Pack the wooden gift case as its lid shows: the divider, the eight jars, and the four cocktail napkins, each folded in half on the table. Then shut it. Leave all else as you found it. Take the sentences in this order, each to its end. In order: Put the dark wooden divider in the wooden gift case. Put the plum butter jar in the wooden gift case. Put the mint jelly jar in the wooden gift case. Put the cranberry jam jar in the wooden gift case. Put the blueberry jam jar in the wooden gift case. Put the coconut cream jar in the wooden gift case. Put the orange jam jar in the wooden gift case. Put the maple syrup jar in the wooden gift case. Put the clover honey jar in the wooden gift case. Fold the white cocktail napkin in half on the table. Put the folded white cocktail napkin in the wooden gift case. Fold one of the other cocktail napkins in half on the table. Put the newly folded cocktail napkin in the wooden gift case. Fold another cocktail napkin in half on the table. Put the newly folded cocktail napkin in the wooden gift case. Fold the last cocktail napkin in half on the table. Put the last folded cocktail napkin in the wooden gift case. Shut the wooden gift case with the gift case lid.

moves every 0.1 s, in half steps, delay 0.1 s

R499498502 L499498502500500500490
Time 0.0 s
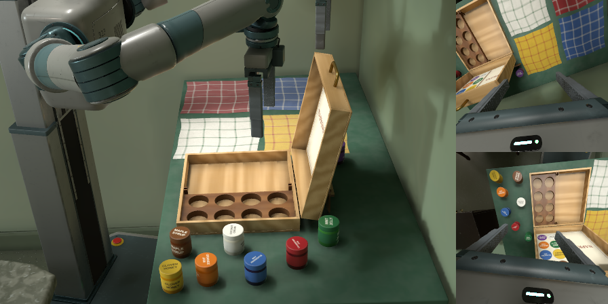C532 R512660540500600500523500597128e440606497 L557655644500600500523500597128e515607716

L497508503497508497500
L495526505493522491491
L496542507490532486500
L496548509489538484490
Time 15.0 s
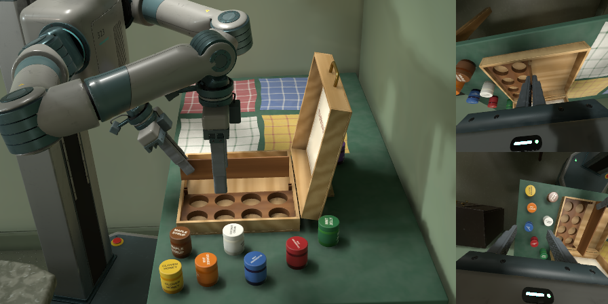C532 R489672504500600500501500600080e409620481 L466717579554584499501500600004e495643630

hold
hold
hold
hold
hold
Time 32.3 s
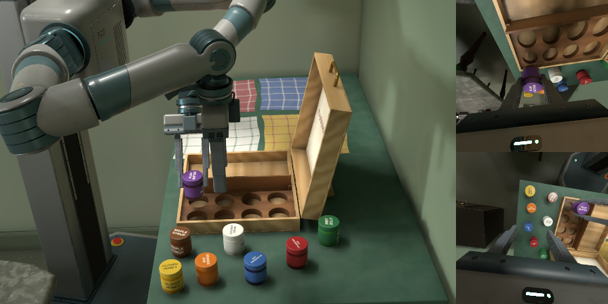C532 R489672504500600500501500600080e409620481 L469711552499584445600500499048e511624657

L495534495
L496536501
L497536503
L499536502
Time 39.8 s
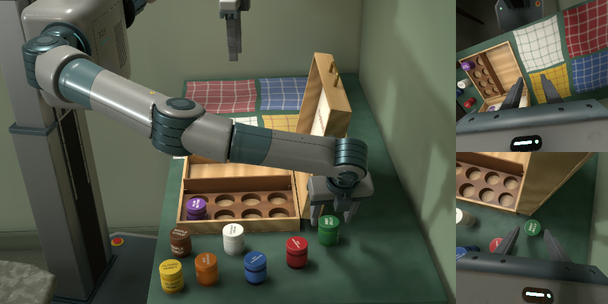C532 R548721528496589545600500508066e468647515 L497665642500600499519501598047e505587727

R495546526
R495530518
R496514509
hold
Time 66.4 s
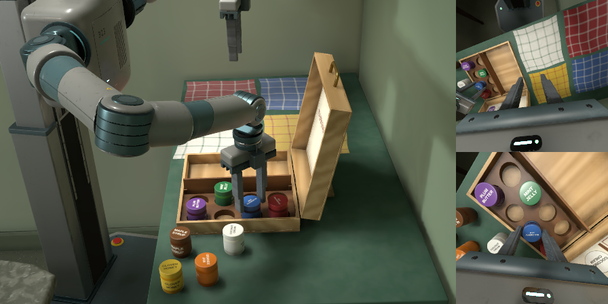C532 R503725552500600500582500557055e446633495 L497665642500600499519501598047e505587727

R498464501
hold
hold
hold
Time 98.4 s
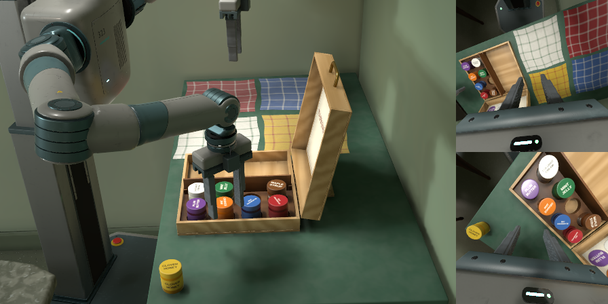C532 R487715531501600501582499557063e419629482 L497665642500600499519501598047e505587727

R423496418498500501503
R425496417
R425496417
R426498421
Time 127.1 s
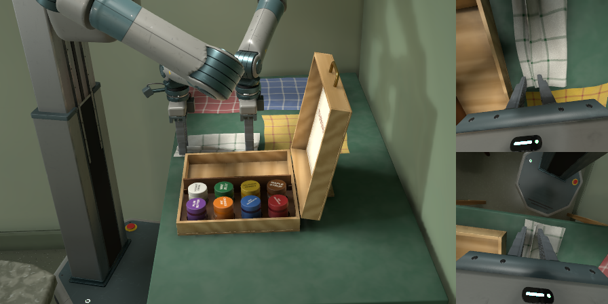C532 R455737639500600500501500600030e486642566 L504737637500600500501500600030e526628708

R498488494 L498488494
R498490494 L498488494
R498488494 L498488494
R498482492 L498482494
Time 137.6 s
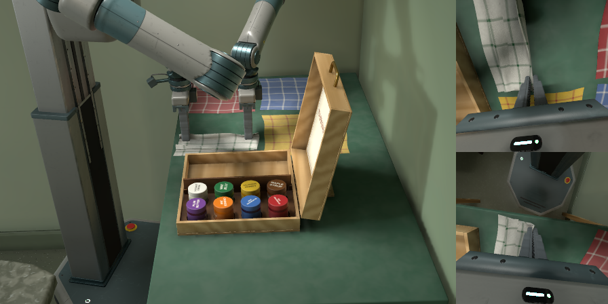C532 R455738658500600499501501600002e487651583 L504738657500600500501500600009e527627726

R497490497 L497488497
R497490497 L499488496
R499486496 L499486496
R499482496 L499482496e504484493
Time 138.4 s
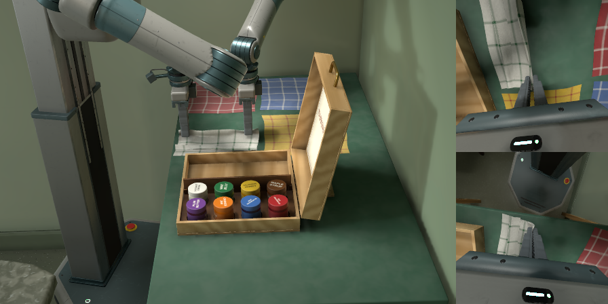C532 R455734657500600500501500600002e488648582 L504734656500600500501500600009e528624726

R498488499
R498494499
hold
hold
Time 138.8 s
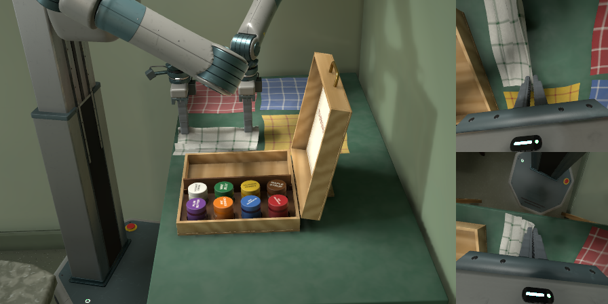C532 R455731656500600500501500600002e489647581 L504731656500600500501500600009e528622726

hold
hold
R498498499
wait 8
R498486494 L496482495
R497470488 L497468490
R498458484 L498458484
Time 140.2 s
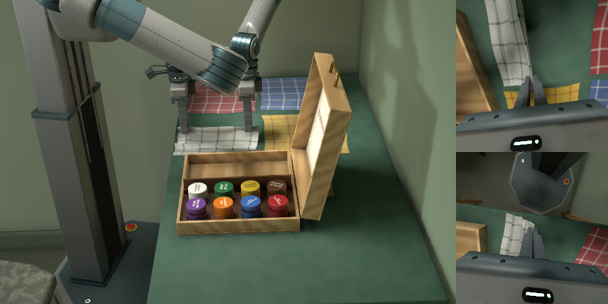C532 R455730656500600500501500600002e489647581 L504730655500600500501500600009e529622725

R498456484 L498458484
R498458484 L498456484
R498458484 L498454484e506466484
R498456484 L498456484
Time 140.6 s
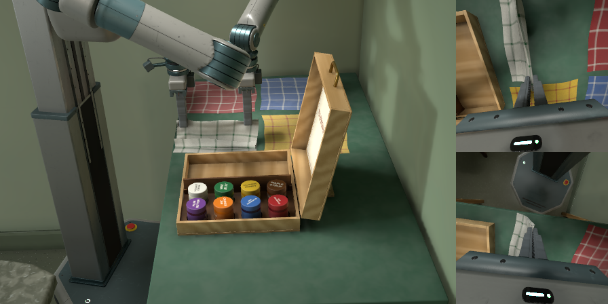C532 R455723653500600500501500600002e490642579 L504723653500600500501500600009e529618724

R498456486 L498456484
R498458486 L499460488
R499462490 L499460490
R497464490 L499462490
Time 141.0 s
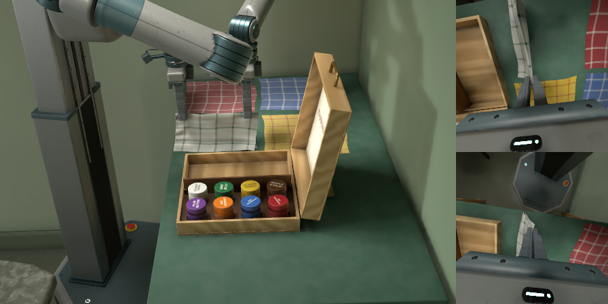C532 R455715650500600500501500600002e492637576 L504715650500600500501500600009e530612722

R497464490 L497462490
R497462490 L497464490
R497464490 L497464490
R498476494 L498476494
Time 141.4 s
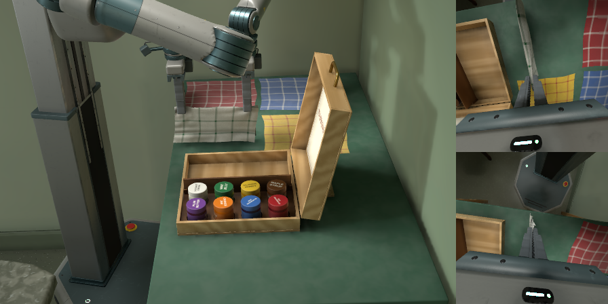C532 R455709649500600500501500600002e493633575 L504709648500600500501500600009e531608721

R497488497
L498496501
hold
hold
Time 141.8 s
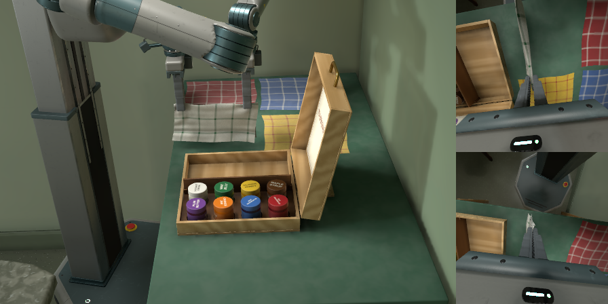C532 R455707648500600500501500600002e494630574 L504707648500600500501500600009e531606721

hold
hold
hold
hold
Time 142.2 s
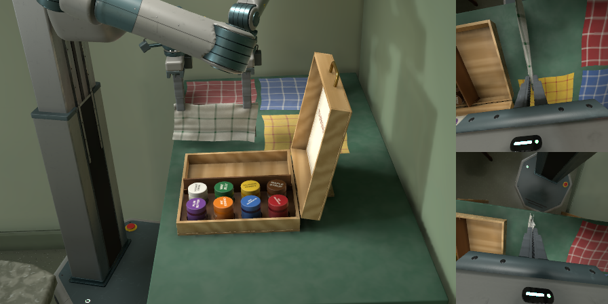C532 R455707648500600500501500600002e494631574 L504707648500600500501500600009e531606721

hold
hold
hold
hold
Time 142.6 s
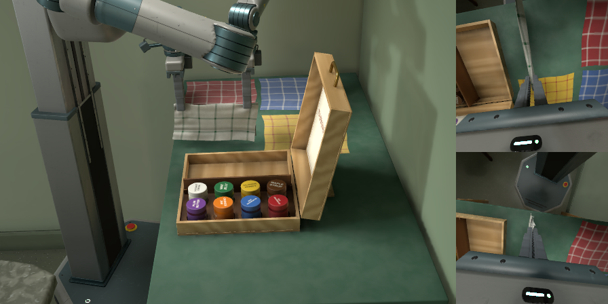C532 R455707648500600500501500600002e494631574 L504707648500600500501500600009e531606721

hold
hold
hold
hold
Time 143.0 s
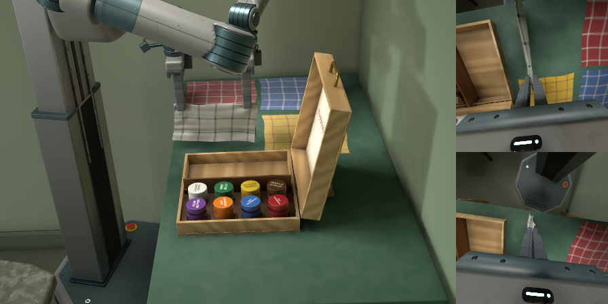C532 R455707648500600500501500600002e494631574 L504707648500600500501500600009e531606721

hold
hold
hold
hold
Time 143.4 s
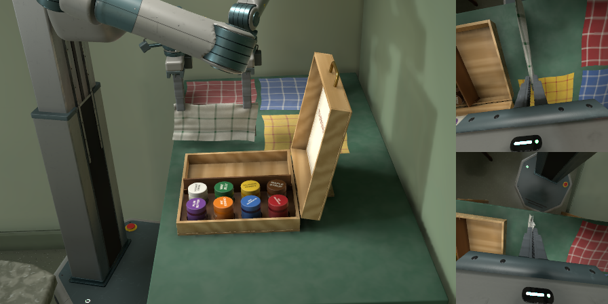C532 R455707648500600500501500600002e494631574 L504707648500600500501500600009e531606721

hold
hold
R498506509 L498504507
R498512515 L498512515
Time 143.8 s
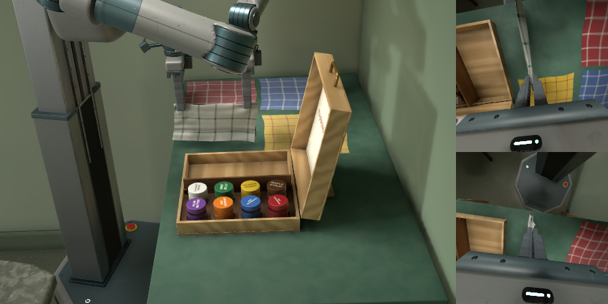C532 R455707648500600500501500600002e494631574 L504707648500600500501500600009e531606721

R498518521 L498518521
R498518523 L499520525
R499522525 L497522528
R499526527 L497526528e498514521
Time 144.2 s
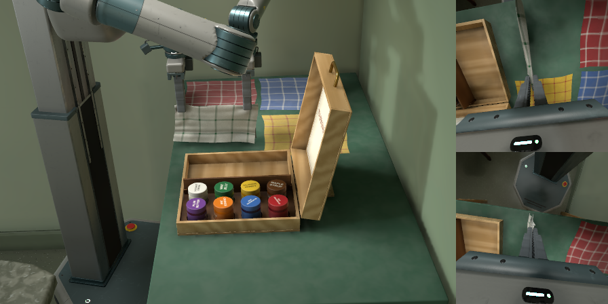C532 R455710652500600500501500600002e494633578 L504710652500600500501500600009e531608724

R498530530 L498528530e497514519
R496530530 L498530532
R498530532 L498530532
R498528532 L498528530
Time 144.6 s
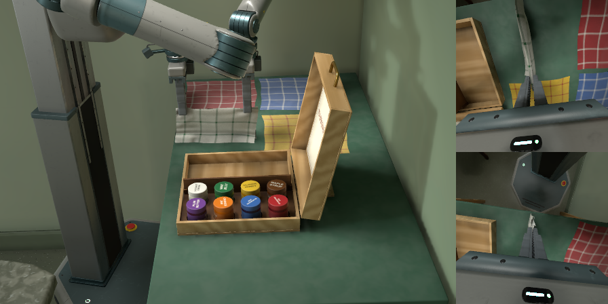C532 R455715657500600499501501600002e494637583 L504715657500600500501500600009e530610728

R498528532 L498530532
R498530530 L498530532
R498530530 L498530530
R498530530 L498528530
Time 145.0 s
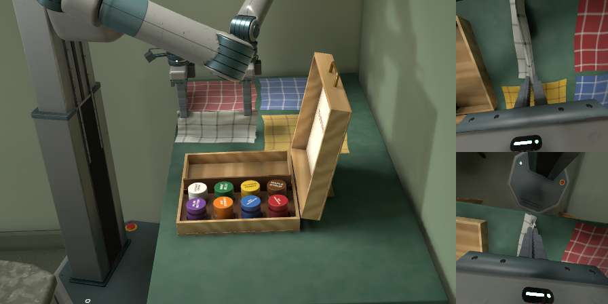C532 R455721663500600499501501600002e493641588 L504721662500600500501500600009e530614733

R498528530 L498528530
R497530532 L498528532
R498530532 L498530532e494514522
R498530532 L498530530
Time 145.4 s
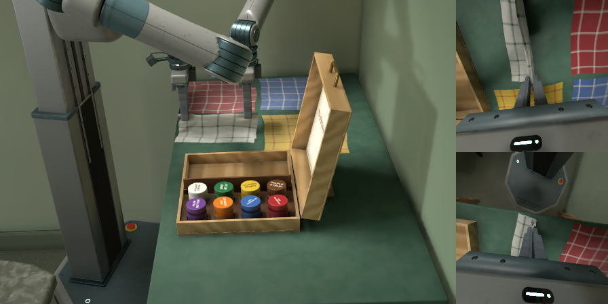C532 R455726668500600499501501600002e492645593 L504726668500600500501500600009e528617738

R498528530 L498530530
R497528528 L498528530
R499524525 L497524528
R498520523 L498520523
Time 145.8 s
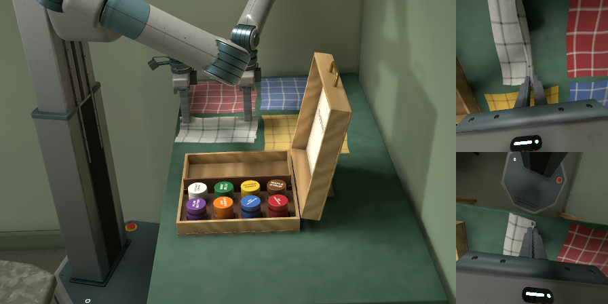C532 R456732673500600499501501600002e490649598 L504732673500600500501500600009e527620742

R498518521 L498518521
R497516519 L499516519
R497516519 L497516519
R497516519 L497514518
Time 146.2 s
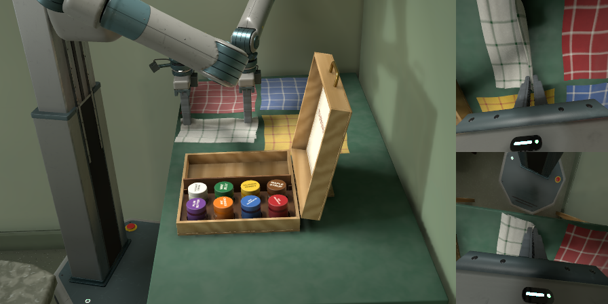C532 R456735677500600499501501600002e489652602 L504735677500600500501500600009e526622745

L497510513
hold
hold
hold
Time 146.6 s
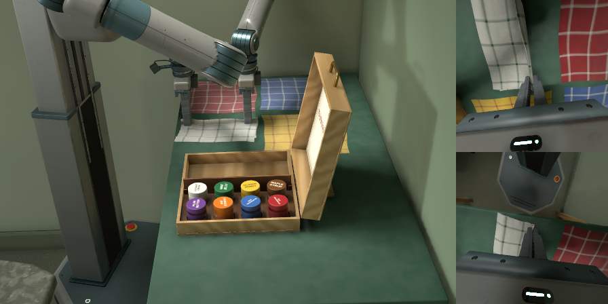C532 R455737680500600499501501600002e489653604 L504737680500600500501500600009e525624748

hold
hold
L497498497
hold
hold
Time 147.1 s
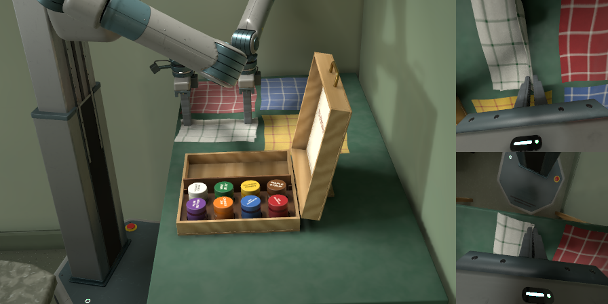C532 R455737680500600500501500600002e489653604 L504737679500600500501500600009e525624748

hold
R499500502500500500510 L498498501500500500496
R498500507500500500514 L499498502500500500507
R498498509 L497498505
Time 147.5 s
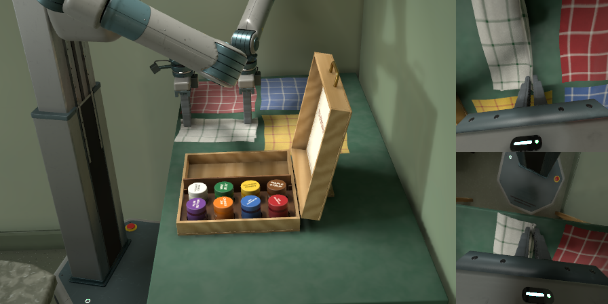C532 R456737680500600499501501600016e489653604 L504737679500600500501500600009e525624747

R499498511500500500508 L498498507500500500508
R498498509 L498498507
R498498509 L497498505
R497498511 L498498507e502492499
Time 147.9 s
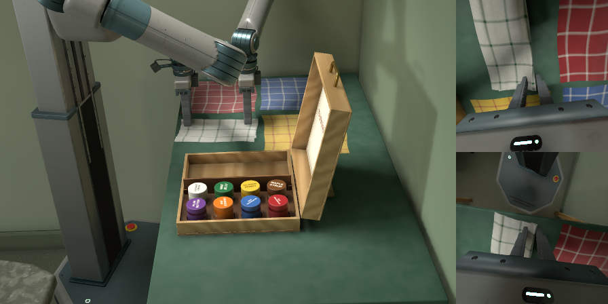C532 R456737682500600499501501600024e488653606 L504737681500600500501500600024e525624749

R498498515 L498498507e501494502
R499498517 L498496509e499494504
R499498517502500499503 L498496509500500500503
R499498517 L499498511
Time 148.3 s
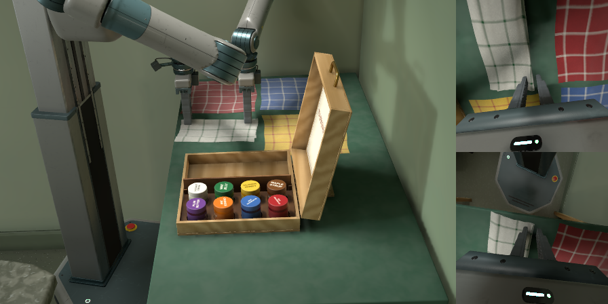C532 R456737684500600499501501600024e488653608 L504737682500600500501500600024e525623749

R498496515 L498496509e492510517
R498486509 L497488503
R498478501499500498503 L496478499502500499503
R496470495 L498470494
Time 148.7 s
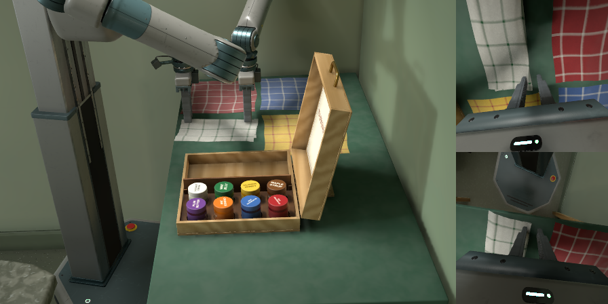C532 R456736687500600500501500600030e488653611 L504736683500600500501500600030e524623752

R496470493 L498468492
R498478494500500500500 L498478494
L498488499
hold
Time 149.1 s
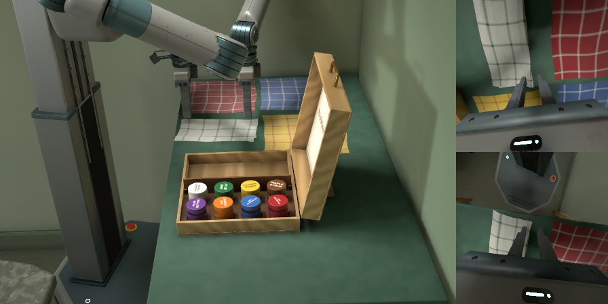C532 R456732686500600500501500600030e490651610 L504731683500600500501500600030e524621752

hold
hold
R496506495 L497504497
R496512493500500500497 L498512494500500500497
R497518488 L498518492500500500497
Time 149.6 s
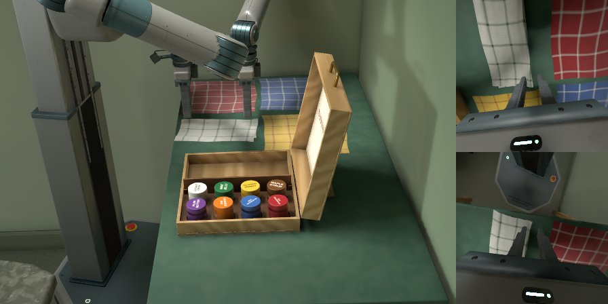C532 R456732686500600500501500600030e490651610 L504731683500600500501500600030e524621752

R497520488 L498520492
R497520488 L496520493
R497520490 L496520493
R498516492 L496516495
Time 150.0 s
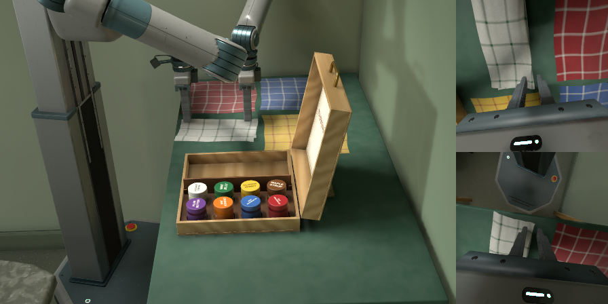C532 R455735684500600500501500600027e489652609 L504735682500600500501500600027e524624751

R499512496 L499512498
R499508498 L499508498
R498508499500500500496 L498508499500500500497
hold
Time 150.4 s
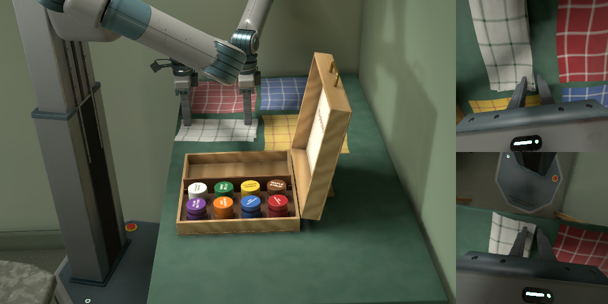C532 R455738683500600500501500600027e488654608 L504738681500600500501500600027e524626750

R497502497500500500497
L497500497500500500497
R498500494 L497500497500500500494
L497500497
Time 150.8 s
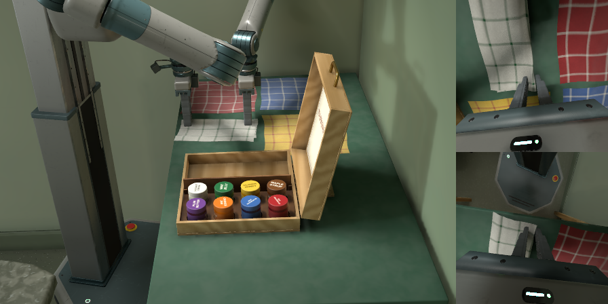C532 R455738683500600499501501600020e488654608 L504738681500600500501500600021e524626750

R498502494500500500494 L497500497500500500497
R498502494
R498500494500500500497 L497500497500500500497
R498500492 L498500494
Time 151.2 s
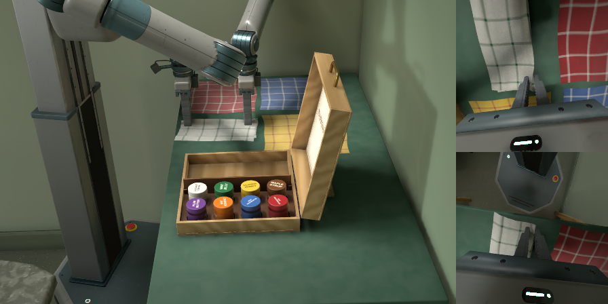C532 R455738683500600500500500600014e488654607 L504738681500600500501500600015e524626750

R498502492500500500497 L498500494500498500497e504496491
R498502492
R498500492500500500497 L498500494500500500497
L498500492
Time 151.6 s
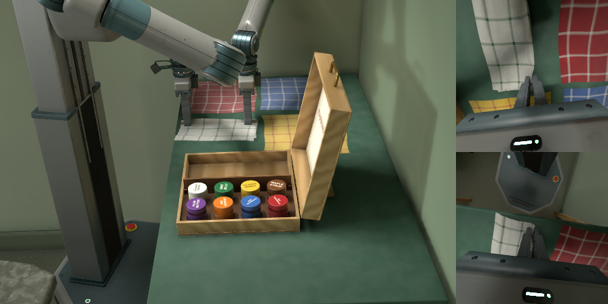C532 R455738682499600500500500600007e488654606 L504738680500600500500500600009e524626749

R500502494
R500502492 L497504490
hold
R498500492499500498500
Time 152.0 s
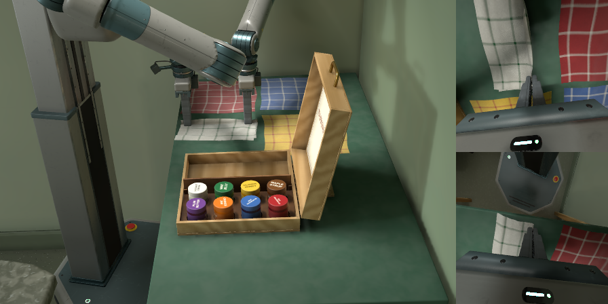C532 R455738682499600500500500600002e488654606 L504738680500600500501500600004e524625748

hold
hold
hold
R498496494 L496498493
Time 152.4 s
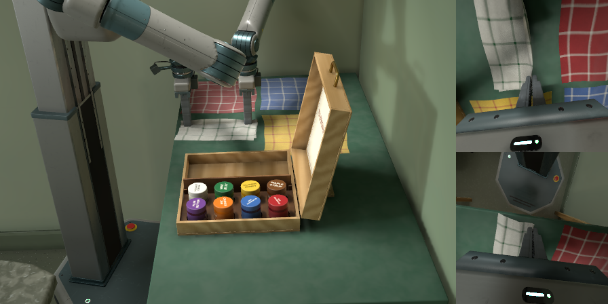C532 R455738681500600500501500600002e488654605 L504738680500600501501499600004e524625748

R498490492 L496494493
R500486492 L498490492
R498482494 L498486494500500500495
R498484494 L498484499
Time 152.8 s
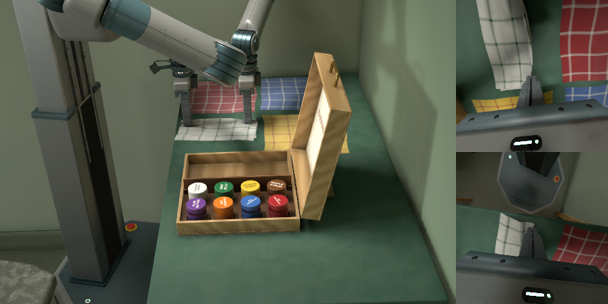C532 R455737680500600500500500600002e489653605 L504737679500600500501500600002e525625748

R498482494 L498480499
R497472488 L498472492
R497462482 L500462484
R498454478 L500454477
